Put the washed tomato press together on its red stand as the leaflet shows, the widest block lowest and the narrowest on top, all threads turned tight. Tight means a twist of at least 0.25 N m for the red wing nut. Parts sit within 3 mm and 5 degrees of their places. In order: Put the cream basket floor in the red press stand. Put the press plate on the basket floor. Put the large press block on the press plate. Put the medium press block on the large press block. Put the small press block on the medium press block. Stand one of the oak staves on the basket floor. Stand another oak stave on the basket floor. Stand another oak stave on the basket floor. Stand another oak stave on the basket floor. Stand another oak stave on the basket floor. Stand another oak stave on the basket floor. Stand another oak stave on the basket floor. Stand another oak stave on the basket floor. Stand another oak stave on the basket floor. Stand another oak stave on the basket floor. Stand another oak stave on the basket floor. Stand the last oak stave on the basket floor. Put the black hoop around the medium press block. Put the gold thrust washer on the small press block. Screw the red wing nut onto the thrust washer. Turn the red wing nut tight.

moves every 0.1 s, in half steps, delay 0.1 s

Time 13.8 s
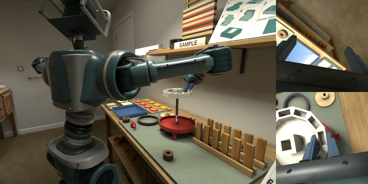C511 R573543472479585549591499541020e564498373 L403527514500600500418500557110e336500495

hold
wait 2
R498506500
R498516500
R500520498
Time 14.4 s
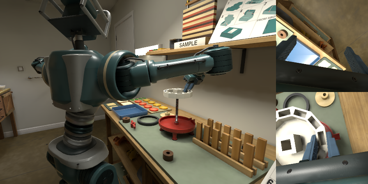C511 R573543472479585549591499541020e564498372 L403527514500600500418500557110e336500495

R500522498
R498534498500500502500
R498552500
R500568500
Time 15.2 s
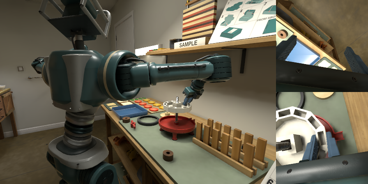C511 R573566472478584549591500541020e565506374 L403527514500600500418500557110e336500495

R498578498
R498560500
R500538500
R500516500
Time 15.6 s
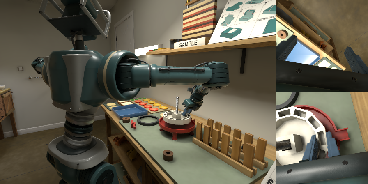C511 R573582472477584549591501541020e565512377 L403527514500600500418500557110e336500495

hold
R498498498
hold
hold
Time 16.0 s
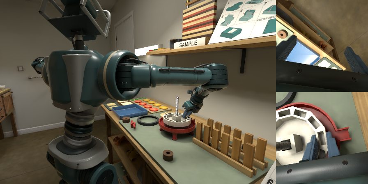C511 R573585472477584549591501541020e565513377 L403527514500600500418500557110e336500495

R500500500
R500502500
R498506500
R498508500
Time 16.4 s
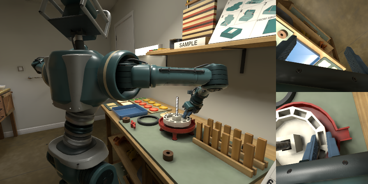C511 R573586472477584549591501541020e565513377 L403527514500600500418500557110e336500495

R500510500
R498510498
R498508498
R498508498
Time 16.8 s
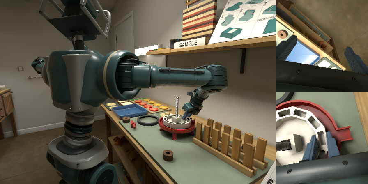C511 R573588473477584549591500541020e565514378 L403527514500600500418500557110e336500495

R498510500
R498508500
R498504498
hold
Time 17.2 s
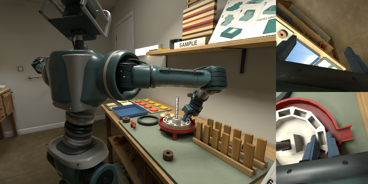C511 R573590473477584549591500541020e565515378 L403527514500600500418500557110e336500495

hold
R498502500500498500513
hold
hold
hold
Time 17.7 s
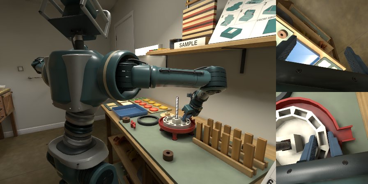C511 R572590473477584549591500542032e565515379 L403527514500600500418500557110e336500495

R502494498
R502482494
R504464492500502500531
R508446488
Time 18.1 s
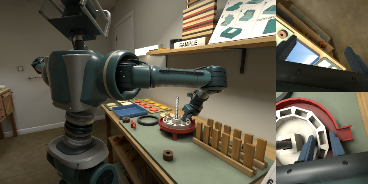C511 R573589472477584549591500542033e565514378 L403527514500600500418500557110e336500495

R508440500e502472492
R511448526500504500500
R508466560500510500500
R502484588502518502500
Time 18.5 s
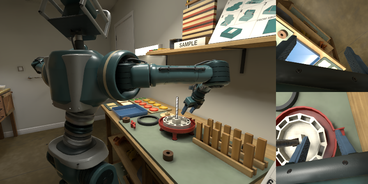C511 R575577473478584550592500540064e565509377 L403527514500600500418500557110e336500495

R492498606502524500500
R477512611502528500500
R463522613504530500500
R455528610504530498500e470496601
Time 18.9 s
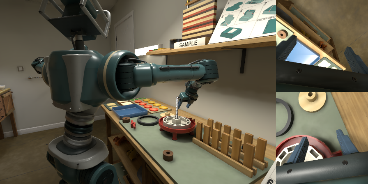C511 R573576494486583553597501525064e564509394 L403527514500600500418500557110e336500495

R453530608504530498500e462498606
R454530606504530498500e449502608
R454530598502526500500e442510602
R460526586502518500500
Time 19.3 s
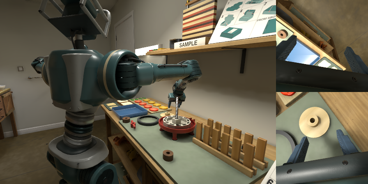C511 R563582517498582557600501503064e556509416 L403527514500600500418500557110e336500495

R469520565502510498500
R480512543
R489508522
R496504508
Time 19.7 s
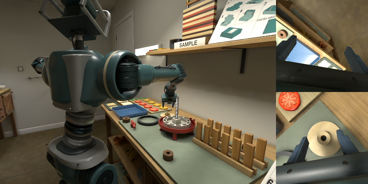C511 R555586532503582558600500494064e545514431 L403527514500600500418500557110e336500495

hold
R500500500
hold
R500504500
R500514500
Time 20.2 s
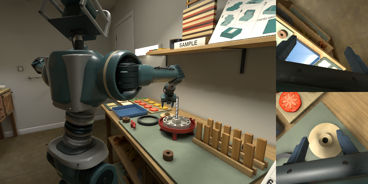C511 R555587533503581558600500494064e544514432 L403527514500600500418500557110e336500495

R502530500
R502546502
R502552500500502502500
R502546500
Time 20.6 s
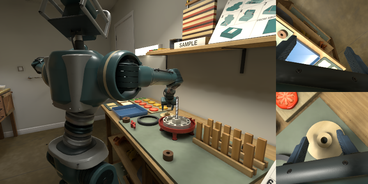C511 R555594533503581558600500494064e543519433 L403527514500600500418500557110e336501495

R502534500
R500524500
R500514500500500498460
R500506500502500498460
